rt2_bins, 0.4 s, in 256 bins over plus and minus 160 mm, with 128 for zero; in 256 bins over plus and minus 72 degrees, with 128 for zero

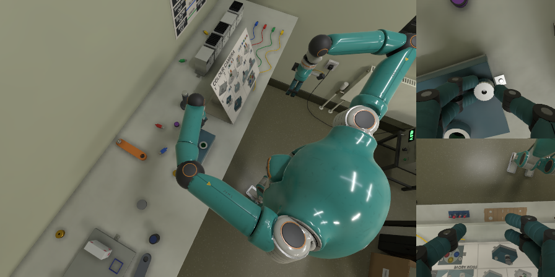R 300 -355 241, -1 0 -100, -25 97 1, 49, tips 0 -34 145, 12 33 147, -12 32 147. L 551 34 89, 0 0 -100, -14 -99 0, 19, tips 0 18 145, 12 -17 146, -12 -18 147. Base. Camera 250 337 969, 24 -31 -92, -77 -64 2

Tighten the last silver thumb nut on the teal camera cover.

0 128 128 128 128 128 128 154 128 128 128 128 128 128 128 128 128 127 129 128 128 128 37 246 128 128 128 128 128 128 128 128 128 128 128 128
